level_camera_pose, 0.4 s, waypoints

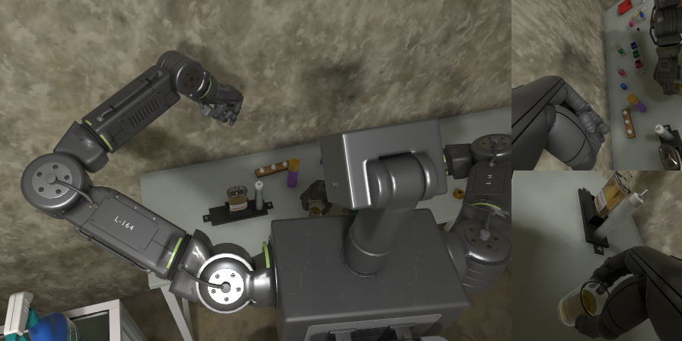R 170 969 646, 0 100 0, -92 0 38, 35, tips 13 15 104, 20 62 105, 5 62 105, -8 34 53, -17 33 48. L -59 647 670, 0 100 0, -79 0 -61, 0, tips 17 -37 67, 14 -40 105, 5 -37 63, -8 -34 56, -18 -33 50. Base. Camera 1902, 0 78 63, 100 0 0
R543742411500600500408500538035t500500500i500500500m500500500r500500500l500500500 L485662418500600500421500439000t500500500i500500500m500500500r500500500l500500500 B500500500

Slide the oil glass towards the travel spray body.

R542742411500600500408500538020t501514498i499492499m500493499r500500497l500500497 L485662417i500500501m500500501l501500500
